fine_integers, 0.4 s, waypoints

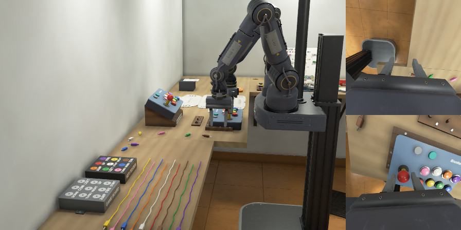R 307 -3 100, -1 0 -100, 37 -93 0, 42. L 340 300 116, 0 0 -100, 100 0 0, 50. Base. Camera 220 1979 640, 18 -94 -28, -98 -19 -2
30690,-327,10006,-30844,-5838,78,4250,33988,30046,11637,22222,22165,20,5042,0,0,0

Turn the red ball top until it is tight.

30666,-2118,16375,-30878,-5864,-29,5950,33970,30038,11643,22222,22165,23,5041,-4,-16,-1
